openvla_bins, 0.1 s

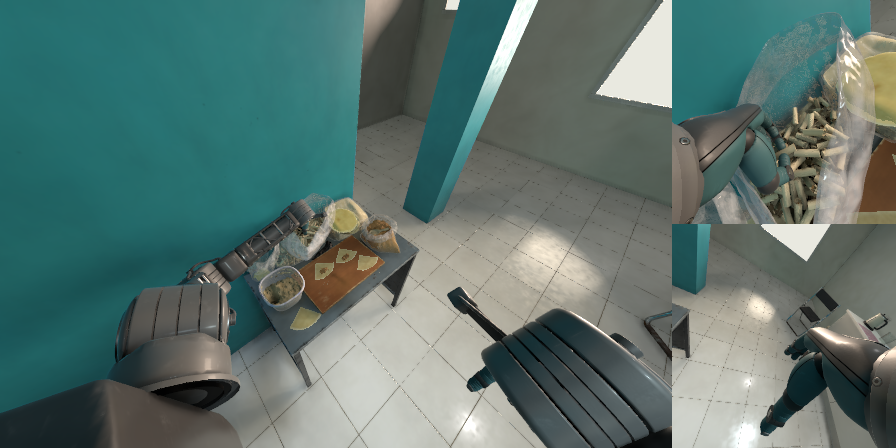R 252 212 331, 0 71 70, 94 -24 25, 96, tips 15 -12 123, 21 106 124, 4 106 125, -13 107 122. L -141 31 973, 1 72 70, 36 65 -67, 0, tips 17 -34 106, 19 -55 108, 7 -44 70, -10 -41 61. Base. Camera 869, 0 -71 -70

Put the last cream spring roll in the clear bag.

128 128 128 128 128 128 255 128 128 128 128 128 128 128 128 128 128 128 128 128 131 131 128 128 128 0 128 128 128 128 128 128 128 128 128 128 128 128 128 128 128
